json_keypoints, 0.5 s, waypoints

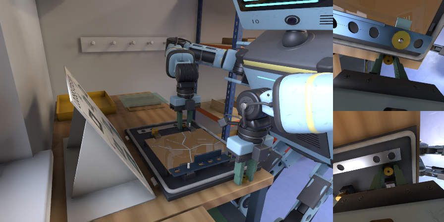R 411 -200 28, -1 1 -100, -100 0 1, 30. L 418 131 12, 1 0 -100, -100 0 -1, 30. Base. Camera 806 459 372, -40 -85 -35, -90 43 1
{"right": {"points": [411.8, -201.0, 147.8, 436.1, -199.8, 27.6, 386.0, -199.9, 27.9]}, "left": {"points": [416.4, 130.2, 132.2, 392.5, 130.6, 12.0, 442.6, 130.6, 12.5]}, "base": [0.0, 0.0, 0.000]}

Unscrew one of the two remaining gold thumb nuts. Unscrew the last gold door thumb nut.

{"right": {"points": [412.3, -200.3, 177.8, 435.1, -206.8, 57.5, 387.0, -192.9, 58.1]}, "left": {"points": [416.4, 130.4, 152.2, 393.0, 135.6, 32.0, 442.0, 125.5, 32.4]}, "base": [0.0, 0.1, 0.000]}
